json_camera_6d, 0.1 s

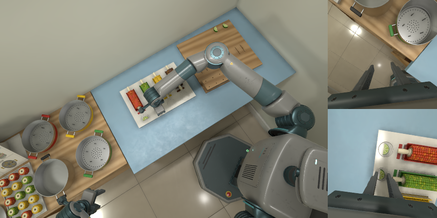R -35 4 1088, 7 25 97, -50 -83 25, 32. L -319 448 885, 6 26 96, 26 -94 23, 62. Base. Camera 1086, -7 -25 -96
{"right": {"position": [-0.035, 0.004, 1.088], "rotation": [-0.865, 0.497, -0.069, -0.497, -0.831, 0.251], "gripper": 0.032}, "left": {"position": [-0.319, 0.448, 0.885], "rotation": [-0.965, -0.231, 0.127, 0.256, -0.938, 0.234], "gripper": 0.062}, "base": [0.000, 0.000, 0.000]}

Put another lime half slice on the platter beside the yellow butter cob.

{"right": {"position": [-0.032, -0.016, 1.040], "rotation": [-0.852, 0.519, -0.074, -0.519, -0.817, 0.250], "gripper": 0.032}, "left": {"position": [-0.319, 0.448, 0.885], "rotation": [-0.965, -0.231, 0.127, 0.256, -0.938, 0.234], "gripper": 0.062}, "base": [0.000, 0.000, 0.000]}
